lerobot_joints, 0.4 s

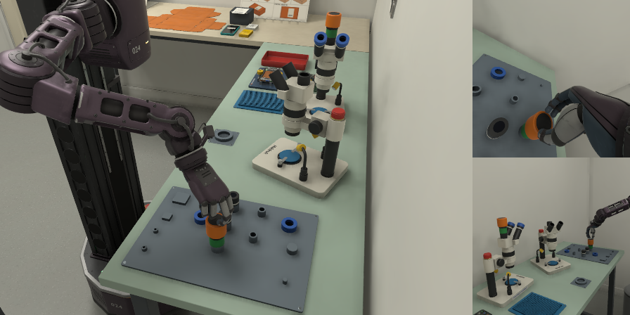R joints 97 77 -120 107 46 -54 79, 475 -397 106, -1 1 -100, 87 -49 -1, 28, tips 12 18 105, 20 58 105, 5 59 105, -9 34 55, -18 32 50. Torso joints 686. Base. Camera 673 -917 651, -23 78 -59, 96 29 0
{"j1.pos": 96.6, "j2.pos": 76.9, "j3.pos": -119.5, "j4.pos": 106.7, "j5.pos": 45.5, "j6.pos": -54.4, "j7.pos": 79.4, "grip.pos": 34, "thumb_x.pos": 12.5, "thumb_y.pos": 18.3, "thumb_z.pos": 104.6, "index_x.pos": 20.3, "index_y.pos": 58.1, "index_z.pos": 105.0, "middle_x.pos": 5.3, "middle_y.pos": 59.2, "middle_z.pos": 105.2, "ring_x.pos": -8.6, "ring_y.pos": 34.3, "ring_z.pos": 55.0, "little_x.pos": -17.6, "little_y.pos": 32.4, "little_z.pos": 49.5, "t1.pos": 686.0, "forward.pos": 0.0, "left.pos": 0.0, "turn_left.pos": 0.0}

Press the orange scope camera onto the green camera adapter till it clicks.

{"j1.pos": 96.6, "j2.pos": 76.9, "j3.pos": -119.5, "j4.pos": 106.7, "j5.pos": 45.6, "j6.pos": -54.3, "j7.pos": 79.4, "grip.pos": 19, "thumb_x.pos": 12.5, "thumb_y.pos": 26.2, "thumb_z.pos": 103.7, "index_x.pos": 19.3, "index_y.pos": 54.4, "index_z.pos": 105.1, "middle_x.pos": 5.3, "middle_y.pos": 53.6, "middle_z.pos": 104.3, "ring_x.pos": -8.6, "ring_y.pos": 34.2, "ring_z.pos": 55.1, "little_x.pos": -17.3, "little_y.pos": 32.5, "little_z.pos": 49.6, "t1.pos": 686.0, "forward.pos": 0.1, "left.pos": 0.0, "turn_left.pos": 0.0}
